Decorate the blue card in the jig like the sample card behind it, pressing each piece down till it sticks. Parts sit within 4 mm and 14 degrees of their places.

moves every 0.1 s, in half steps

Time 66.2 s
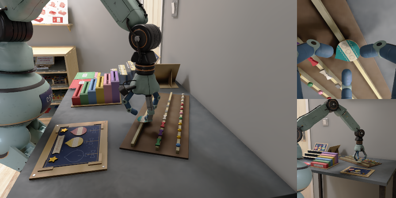C524 R495575385500600500469500595045t500469633i526515633m474516632e437454415

R498522501
R498516501
R500510500
R500508500
hold
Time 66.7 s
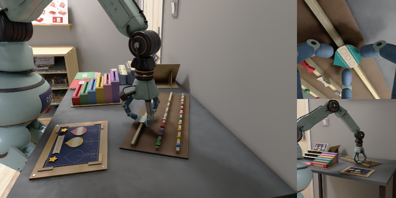C524 R495578385500600500469500595045t500469633i526515633m474516632e439457414

R500502500
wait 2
Rt500503500i496497500m504497500
R501500502
Rt500506500i496497500
Rt500506500i500501500m504498500
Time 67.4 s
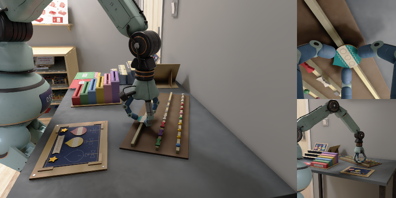C524 R495578386500600500469500595038t500474633i524513633m477513632e439457414

Ri500501500m504498501
Rt500499499i498500499m501500500
Rt500501498i494496498m503498498
Rt500502498i493496497m504497497
Ri494497497
R500502500i495497498
Rt500503498
Rt500504498i494496497m506497497
Rt500505498i493496497
Ri492496496m507497496
Rt500506497i491495496m508496496
R500500500
R500494500t500507497i490494495m509495495
